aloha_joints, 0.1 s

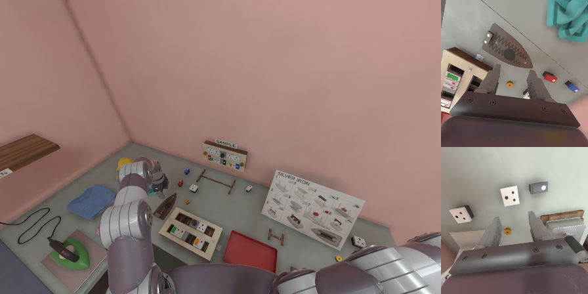R joints 77 57 25 61 1 38 -146, 173 -664 111, 1 0 -100, -93 37 0, 58. L joints 20 55 26 55 1 42 -108, 537 358 132, 1 0 -100, 100 3 1, 58. Torso joints 827. Base. Camera 27 1 914, 77 2 -64, 2 -100 0
[0.346, 0.964, 0.461, 0.965, 0.009, 0.740, -1.889, 0.62, 1.342, 0.987, 0.429, 1.066, 0.013, 0.660, -2.542, 0.61, 0.827, 0.000, 0.000, 0.000]

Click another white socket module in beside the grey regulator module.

[0.346, 0.967, 0.459, 0.962, 0.009, 0.742, -1.889, 0.62, 1.365, 1.170, 0.338, 0.887, 0.000, 0.738, -2.555, 0.61, 0.827, 0.000, 0.000, 0.000]
